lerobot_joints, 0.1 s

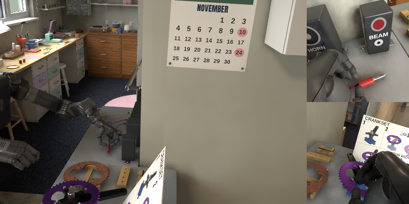R joints 107 102 -85 131 -99 44 -133, 424 -348 1022, 34 38 -86, 94 -13 31, 7, tips 17 31 106, 18 62 108, 6 44 74, -10 40 66, -22 39 60. L joints 57 28 -47 100 34 -77 70, 588 74 854, 8 -42 -91, -98 -20 0, 7, tips 17 -31 106, 18 -62 108, 7 -43 74, -10 -40 66, -22 -39 60. Torso joints 216. Base. Camera 873 -1157 1578, -6 93 -36, 100 8 4
{"right_j1.pos": 106.5, "right_j2.pos": 102.5, "right_j3.pos": -84.9, "right_j4.pos": 130.8, "right_j5.pos": -99.3, "right_j6.pos": 44.4, "right_j7.pos": -132.5, "right_grip.pos": 7, "right_thumb_x.pos": 17.5, "right_thumb_y.pos": 31.2, "right_thumb_z.pos": 106.3, "right_index_x.pos": 18.2, "right_index_y.pos": 62.4, "right_index_z.pos": 108.1, "right_middle_x.pos": 6.4, "right_middle_y.pos": 43.7, "right_middle_z.pos": 74.2, "right_ring_x.pos": -9.6, "right_ring_y.pos": 40.1, "right_ring_z.pos": 65.8, "right_little_x.pos": -21.6, "right_little_y.pos": 39.1, "right_little_z.pos": 59.5, "left_j1.pos": 57.2, "left_j2.pos": 27.6, "left_j3.pos": -47.4, "left_j4.pos": 100.5, "left_j5.pos": 33.5, "left_j6.pos": -76.8, "left_j7.pos": 70.0, "left_grip.pos": 7, "left_thumb_x.pos": 17.2, "left_thumb_y.pos": -31.0, "left_thumb_z.pos": 106.1, "left_index_x.pos": 17.8, "left_index_y.pos": -62.4, "left_index_z.pos": 107.7, "left_middle_x.pos": 6.7, "left_middle_y.pos": -43.1, "left_middle_z.pos": 73.7, "left_ring_x.pos": -10.1, "left_ring_y.pos": -40.2, "left_ring_z.pos": 66.1, "left_little_x.pos": -21.5, "left_little_y.pos": -38.7, "left_little_z.pos": 59.5, "t1.pos": 216.2, "forward.pos": 0.0, "left.pos": 0.0, "turn_left.pos": 0.0}

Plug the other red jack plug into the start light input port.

{"right_j1.pos": 106.5, "right_j2.pos": 102.5, "right_j3.pos": -84.9, "right_j4.pos": 130.8, "right_j5.pos": -99.3, "right_j6.pos": 44.5, "right_j7.pos": -132.5, "right_grip.pos": 7, "right_thumb_x.pos": 17.0, "right_thumb_y.pos": 31.3, "right_thumb_z.pos": 106.3, "right_index_x.pos": 18.2, "right_index_y.pos": 62.2, "right_index_z.pos": 108.1, "right_middle_x.pos": 6.3, "right_middle_y.pos": 43.7, "right_middle_z.pos": 74.4, "right_ring_x.pos": -9.7, "right_ring_y.pos": 40.1, "right_ring_z.pos": 65.4, "right_little_x.pos": -21.4, "right_little_y.pos": 39.1, "right_little_z.pos": 59.6, "left_j1.pos": 57.2, "left_j2.pos": 26.9, "left_j3.pos": -47.7, "left_j4.pos": 99.9, "left_j5.pos": 32.8, "left_j6.pos": -76.5, "left_j7.pos": 70.3, "left_grip.pos": 7, "left_thumb_x.pos": 17.3, "left_thumb_y.pos": -31.0, "left_thumb_z.pos": 106.1, "left_index_x.pos": 17.4, "left_index_y.pos": -62.3, "left_index_z.pos": 107.6, "left_middle_x.pos": 6.7, "left_middle_y.pos": -43.2, "left_middle_z.pos": 73.9, "left_ring_x.pos": -10.1, "left_ring_y.pos": -40.2, "left_ring_z.pos": 66.1, "left_little_x.pos": -21.2, "left_little_y.pos": -38.7, "left_little_z.pos": 59.7, "t1.pos": 216.2, "forward.pos": 0.0, "left.pos": 0.0, "turn_left.pos": 0.0}
